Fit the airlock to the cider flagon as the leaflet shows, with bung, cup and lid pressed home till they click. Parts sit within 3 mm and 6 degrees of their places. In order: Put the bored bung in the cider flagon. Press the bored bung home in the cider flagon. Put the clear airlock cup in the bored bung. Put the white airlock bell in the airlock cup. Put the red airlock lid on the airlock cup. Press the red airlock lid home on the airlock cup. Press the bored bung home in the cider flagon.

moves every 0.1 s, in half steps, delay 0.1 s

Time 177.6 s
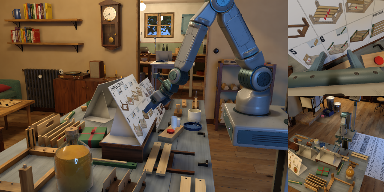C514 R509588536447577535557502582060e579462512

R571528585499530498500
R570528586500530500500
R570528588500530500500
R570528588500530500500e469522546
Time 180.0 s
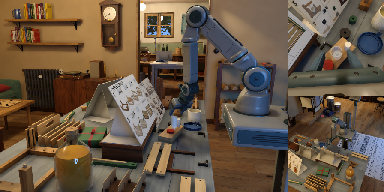C514 R545609586476577559593502536060e565475541

R494522525
R495538523
R498546513
R500542506
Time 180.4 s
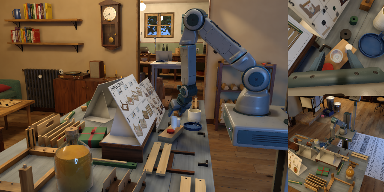C514 R543614590476578559593502536060e560482546

R501532502502500499500
R504520501
R504506499500500500500
hold
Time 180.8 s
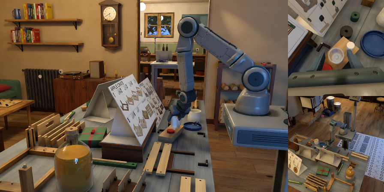C514 R543620590477577559593501536060e557486547

hold
R503502501500500500460
R503502501500500500460
R504502501500500500460
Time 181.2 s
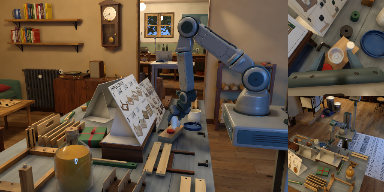C514 R543620590477577559593501536039e557486547

R504502499500500500490
R502498499500500500490
R503482501500500500490
R504460501500500500490
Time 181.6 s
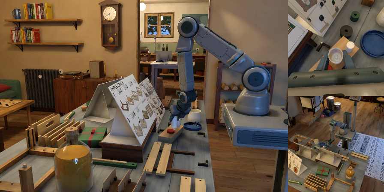C514 R543619590477578559593501536035e558484547

R504430499
R504408499
R501396497
R499394492500498500500
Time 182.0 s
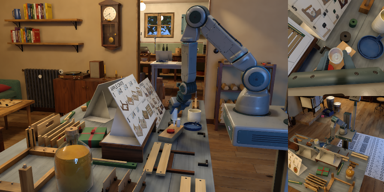C514 R543602590477578559593501536035e573468537

R492398477500494500500
R486406460500490500500
R475424439502482499500
R464444419502474499500
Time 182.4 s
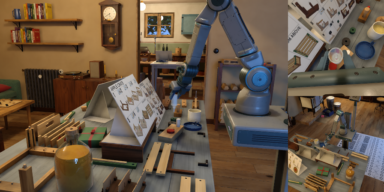C514 R540580584472578557591501542035e593455523

R456460409499472498500
R453470406499470498500
R449474406500468500500
R447476406500470500500
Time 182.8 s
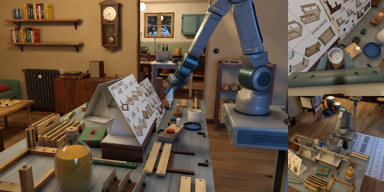C514 R530571563461578550579501561035e603451517

R443478407500470500500
R440480406500470500500
R439480409500470500500
R435482410498470501500
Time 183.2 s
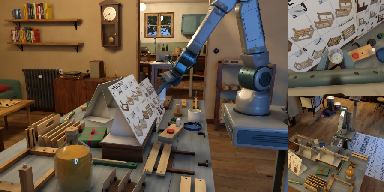C514 R517566543451578540563500577035e604451514

R434484411498470501500
R432484411500470500500
R432486411500472500500
R430488414498472501500
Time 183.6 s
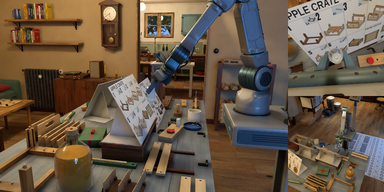C514 R502561523444578528545500589035e599453511

R429490416498472501500
R427490417500472500500
R425490418501472502500
R423492418501472502500
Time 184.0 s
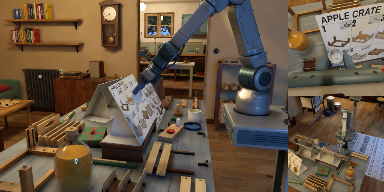C514 R486559504439578515525500597035e590457509

R424492420498472501500
R423494423498472501500
R423494423500472500500
R420496422500474500500
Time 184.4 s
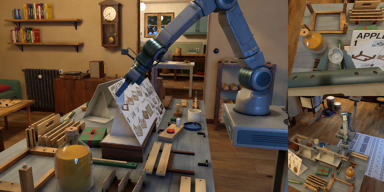C514 R468557486437578502505501600035e576464511

R419496424498474501500e410568514
R420498426498474501500
R420498426501474502500
R420500426501474502500
